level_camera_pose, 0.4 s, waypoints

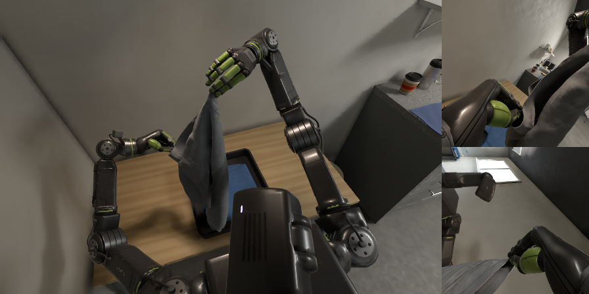R -24 343 490, -79 45 -43, 9 -60 -80, 0, tips 14 44 123, 22 50 125, 5 50 126, -12 47 122, -27 48 109. L -182 617 543, 88 41 -25, -31 9 -95, 0, tips 12 -43 123, 21 -48 125, 4 -51 127, -12 -47 122, -27 -49 109. Base. Camera 1029, -3 75 66, 100 4 0
R494586373421545457509440420000t500500500i500500500m500500500r500500500l500500500 L455654386588541475469509405000t500500500i500500500m500500500r500500500l500500500 B500500500

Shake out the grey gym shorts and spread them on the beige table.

R499588375418544464516457411000t507540473i496474485m500488493r500501500 L451650385585551486476513404000t510459473i496524486m501517490r500499500 B500499500
